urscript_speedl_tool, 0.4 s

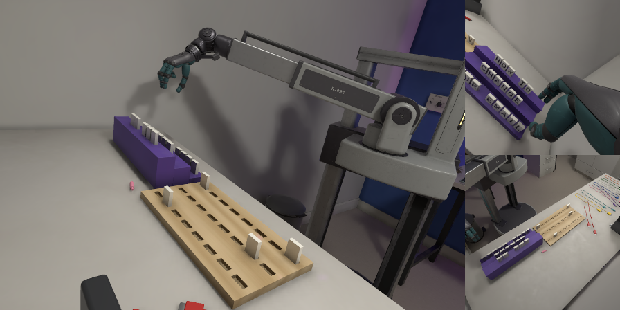R -192 162 1085, -15 98 -12, -70 -19 -69, 50, tips 15 15 122, 24 80 123, 7 80 123, -9 31 78, -18 33 70. Base. Camera 1200, 6 33 94, 99 -17 0

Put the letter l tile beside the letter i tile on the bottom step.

halt
